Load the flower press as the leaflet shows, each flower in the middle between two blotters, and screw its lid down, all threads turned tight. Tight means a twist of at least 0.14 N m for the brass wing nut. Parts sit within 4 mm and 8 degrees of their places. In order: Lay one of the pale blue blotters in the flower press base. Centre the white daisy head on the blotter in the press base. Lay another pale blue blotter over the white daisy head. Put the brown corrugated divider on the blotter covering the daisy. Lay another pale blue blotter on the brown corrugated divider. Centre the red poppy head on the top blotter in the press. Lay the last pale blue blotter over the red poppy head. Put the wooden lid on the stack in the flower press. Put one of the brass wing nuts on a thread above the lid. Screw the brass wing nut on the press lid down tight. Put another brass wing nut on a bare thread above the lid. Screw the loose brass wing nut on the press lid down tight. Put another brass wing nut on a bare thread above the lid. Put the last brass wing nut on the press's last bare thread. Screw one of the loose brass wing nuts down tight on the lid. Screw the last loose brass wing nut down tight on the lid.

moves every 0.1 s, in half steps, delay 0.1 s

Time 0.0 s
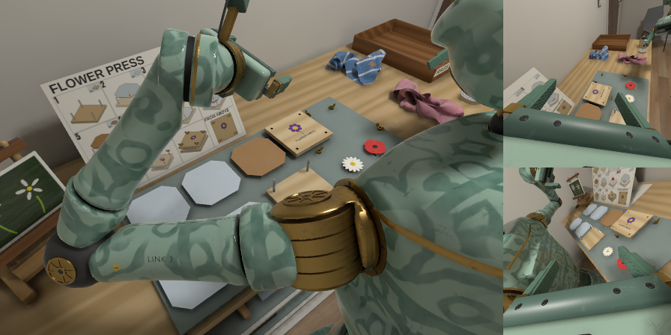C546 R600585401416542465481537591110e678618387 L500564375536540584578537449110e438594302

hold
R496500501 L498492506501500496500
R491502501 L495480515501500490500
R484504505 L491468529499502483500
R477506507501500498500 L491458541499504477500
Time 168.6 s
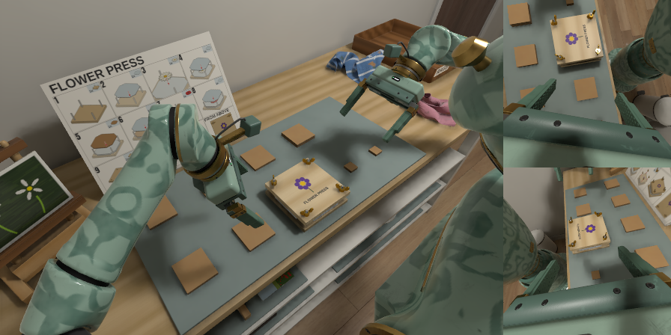C546 R557612386438564454441500580110e661591393 L495613339542588520525509404110e445588265

hold
hold
hold
hold
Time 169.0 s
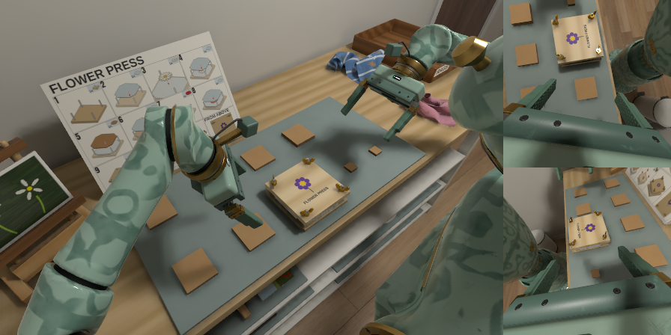C546 R558611387438564454441500580110e661591393 L494613339543588520525509404110e445588265

hold
hold
hold
hold
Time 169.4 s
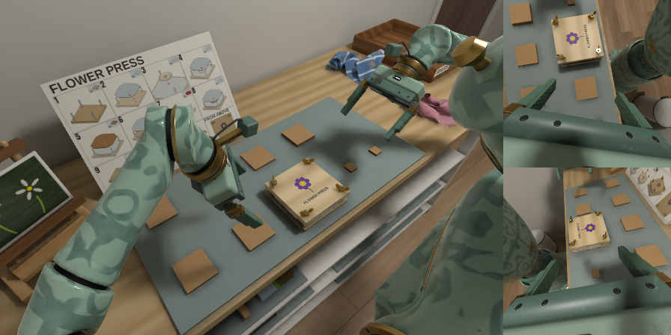C546 R558611387438564454441500580110e661591393 L494613339543588520525509404110e445588265

hold
hold
hold
hold
hold
hold
hold
L500498500
done
